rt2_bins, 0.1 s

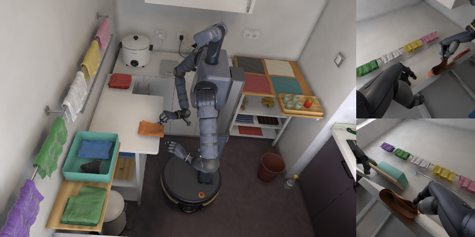R 314 8 30, 76 44 -48, 39 27 88, 0, tips 4 47 123, 18 44 123, 6 46 62, -10 43 56, -22 42 51. L 239 175 -1, 83 -36 -43, -39 17 -90, 31, tips 15 -15 124, 15 -78 125, 7 -44 74, -10 -40 66, -21 -39 60. Base. Camera 253 1202 1370, -4 -69 -73, -99 -5 9

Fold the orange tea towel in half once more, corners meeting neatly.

0 127 127 127 129 128 128 255 128 128 128 128 128 128 128 128 128 128 128 128 128 128 128 128 128 128 128 128 128 173 128 128 128 128 128 128 128 128 128 128 128 128 128 128 128 128 128 128
